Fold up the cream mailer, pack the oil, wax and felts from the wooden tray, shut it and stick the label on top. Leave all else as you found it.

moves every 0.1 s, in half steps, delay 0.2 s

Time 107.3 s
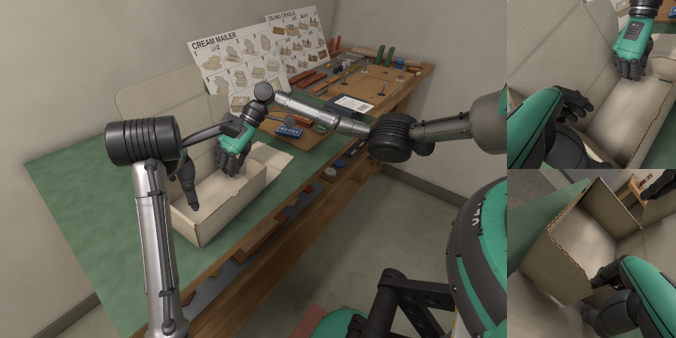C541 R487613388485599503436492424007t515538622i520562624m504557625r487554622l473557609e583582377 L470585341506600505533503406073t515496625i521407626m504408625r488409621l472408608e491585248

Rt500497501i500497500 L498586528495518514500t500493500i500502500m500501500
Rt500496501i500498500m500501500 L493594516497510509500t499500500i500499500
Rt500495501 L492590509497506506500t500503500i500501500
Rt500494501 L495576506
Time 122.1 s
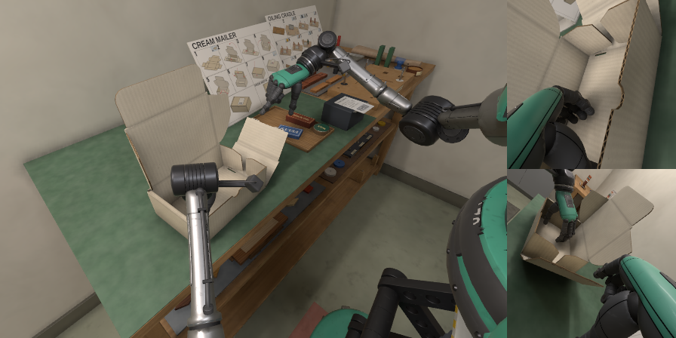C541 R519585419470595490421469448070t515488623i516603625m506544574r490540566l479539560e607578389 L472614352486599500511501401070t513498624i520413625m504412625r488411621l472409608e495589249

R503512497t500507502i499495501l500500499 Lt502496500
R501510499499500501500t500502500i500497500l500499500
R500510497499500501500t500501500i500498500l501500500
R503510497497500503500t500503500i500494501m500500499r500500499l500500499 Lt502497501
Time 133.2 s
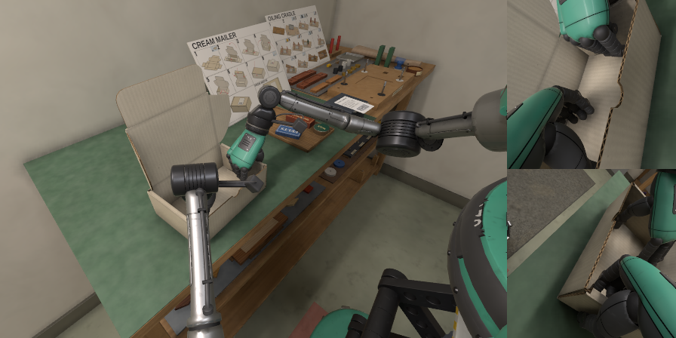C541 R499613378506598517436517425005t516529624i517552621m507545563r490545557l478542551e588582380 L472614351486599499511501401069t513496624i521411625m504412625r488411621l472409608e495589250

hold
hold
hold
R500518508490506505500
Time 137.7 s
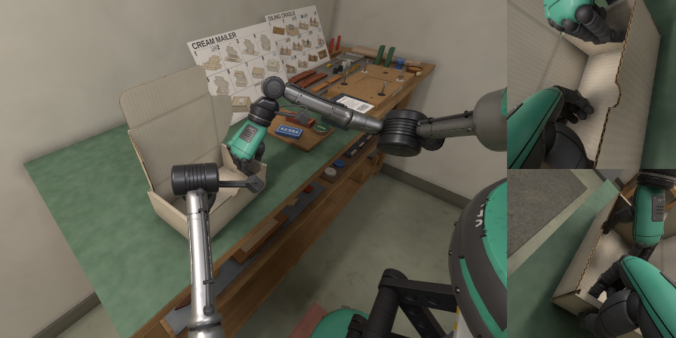C541 R499607378502599513434511426003t515528625i518547621m506546559r490542556l478542551e589582381 L472614351486599499511501401069t513496624i520411625m504412625r488411621l472409608e495589250

hold
R506534511t501517496i500497499m500500502
R506524511t500506499i500499500
R506514511t500499500i501500500m500500501
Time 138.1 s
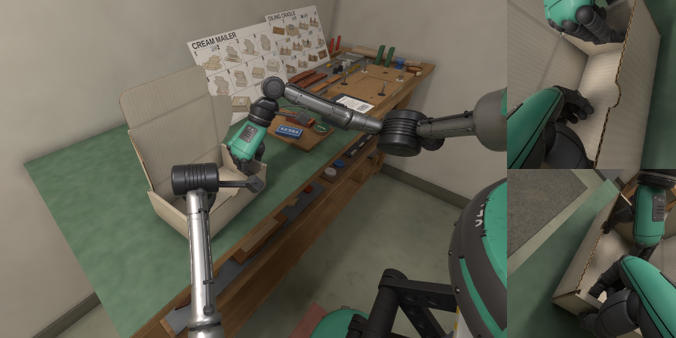C541 R499608378502599514434512426003t514528625i518547621m506546559r490543556l478542551e589582381 L472614351486599499511501401069t513496624i520411625m504412625r488411621l472409608e495589250

R505504513t501500500i500499500
R505486513t501500500i500500499m500499500
R503468511i500498499m500499499
R500456508t500498500i500502499m500499500r500499501l500500501
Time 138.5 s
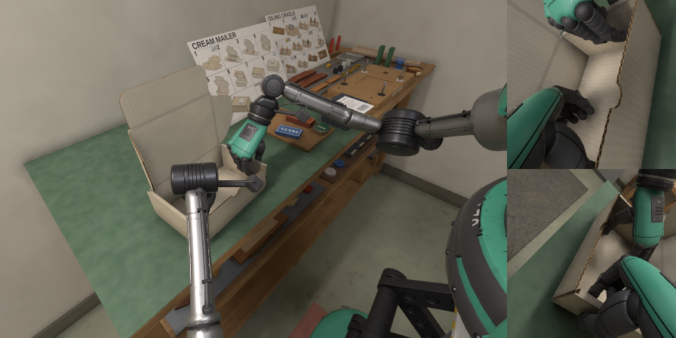C541 R499607378503599512434511425006t514527625i517550623m506547561r490543556l478542551e589582381 L472614352486599499511501401069t513497624i521412625m504412625r488411621l472409608e495589249

R497454509497502500500m500499502
R498456514494512500500t500494499i499508499m500499504r500498503l500500502
R501460520490522502500t500500499i499506500r500498503l500500503
R501466528484538502500t500496499i498513501m500499507r500499505l500499503
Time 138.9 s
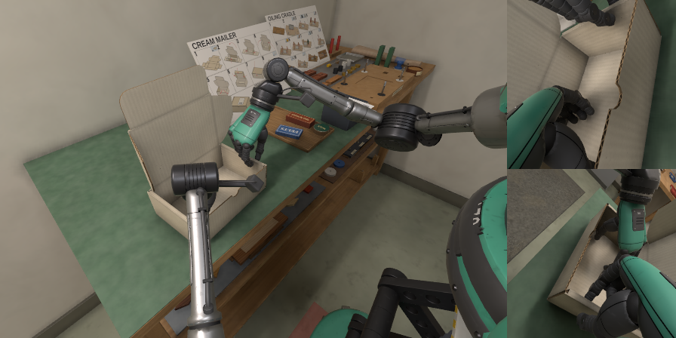C541 R500597379503599510433510426010t515526625i517557623m506545561r490542557l478542552e588579383 L472614352486599499511501401070t513497624i520413625m504412625r488411621l472409608e495589249

R503472535480548501500t500498500i499509502m500499504r500500504l500499503
R501474540479554499500t500492500i499511501m500499507r500499503l501497504
R503476538480552501500t501490500i500511501m500500505r500500502l501498503
R499486524489534500500t501492500m500500505r500500502l501499503
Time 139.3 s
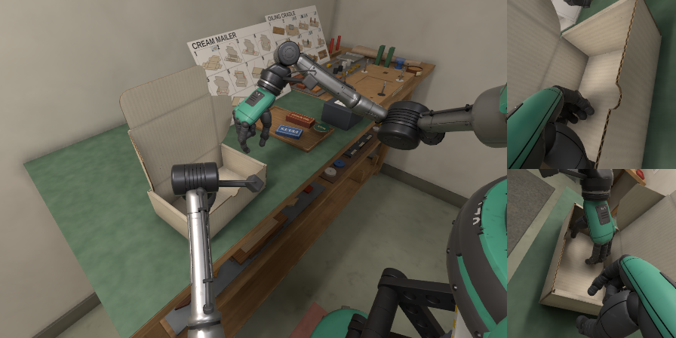C541 R502589384502600499415501447020t514522624i515569625m506544568r490540562l478541556e591578384 L472614352486599499511501401070t513497624i520413625m504412625r488411621l472409608e495589249

Rt500496500i500505500r500500502
R494504503500502500500i500502500r500500502
hold
Rr500501501
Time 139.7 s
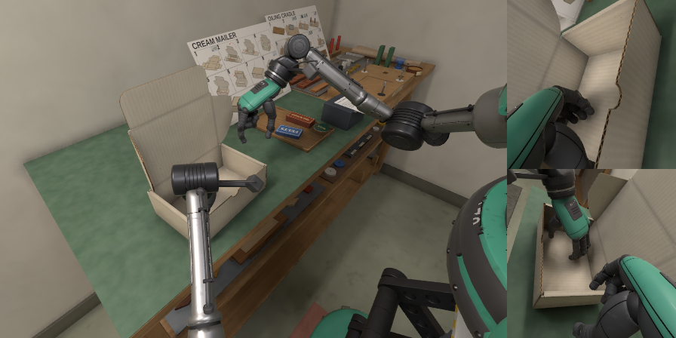C541 R503585387501600491406498465033t515513624i515579625m506543574r490539565l479539559e594579385 L472614352486599499511501401070t513497624i520413625m504412625r488411621l472409608e495589249

R494508503
Rt500498501i500504501m500500505r500500501
Rt500490501i502510501m499505522r500499514l501498505
Rt500482500i504520500m498527543r498511539l501501526
Rt500479498i505519498m498552543r497540552l497524546
Rt500485498m499550525r496563537l491558537
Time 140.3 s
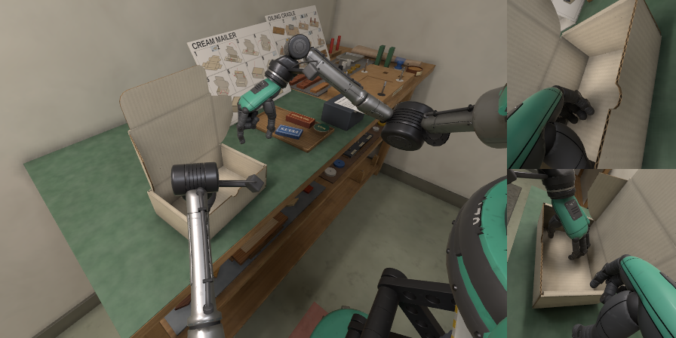C541 R503585388500600492406497465040t515509625i515585626m506543583r490539570l479538561e594579385 L472614352486599499511501401070t513497624i520413625m504412625r488411621l472409608e495589249

Ri502505498m500535506r500547515l491559515
Rm500517500r501522500l497535498
Rr501511498l501513495
Rl501507496
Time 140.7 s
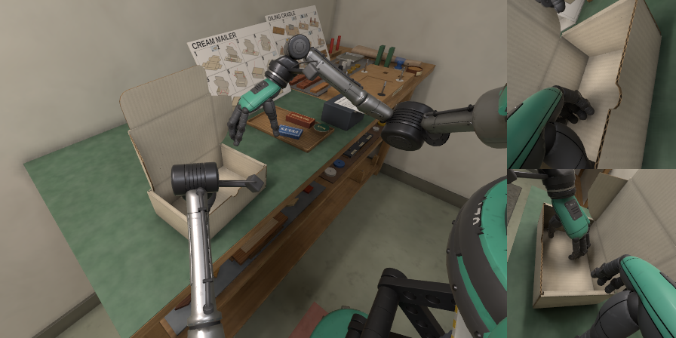C541 R503585388500600492406497465096t515489623i520600626m504599626r487595623l472589608e594579385 L472614352486599499511501401070t513497624i520413625m504412625r488411621l472409608e495589249

hold
R496504507497506497500t500502501i501502500m500497500r500499500l499503499
R502500524491520497500
R508494538487536499500t500504501i500499500m500497500r500496500l500498501
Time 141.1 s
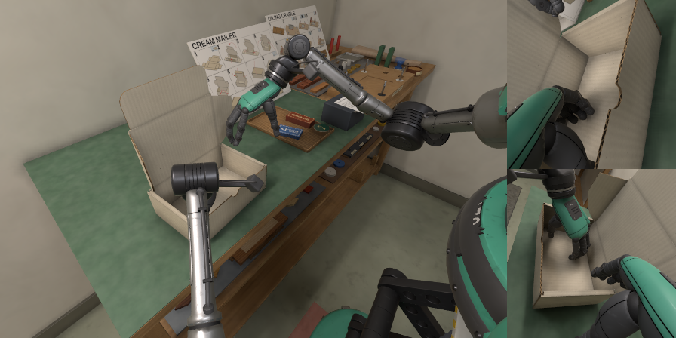C541 R503585388500600492406497465096t515488623i520602625m504606625r488606622l472602603e594579385 L472614352486599499511501401070t513497624i520413625m504412625r488411621l472409608e495589249

R513492545484544499500
R513490545483544498500r500499500
R511492546483544498500t500504500i500497500m500495500r500497500
R511492546484544496500t500504501i500497501m500499500r500495500l500496502
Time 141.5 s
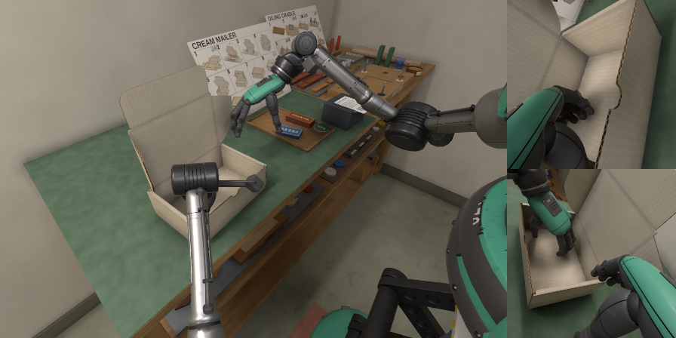C541 R505583393498599484401496486096t515491624i521601625m504603625r488602622l472602604e598580386 L472614352486599499511501401070t513497624i520413625m504412625r488411621l472409608e495589249

R513490548484546496500t500499500i501500500m500499500r500499500l500499501
R509490549483546498500t500502500i500496500m500495500r500496500
R496494551486540498500i500497500m500495500r500496500l500499500
R475498548489530498500i500497500m500495500l500498501
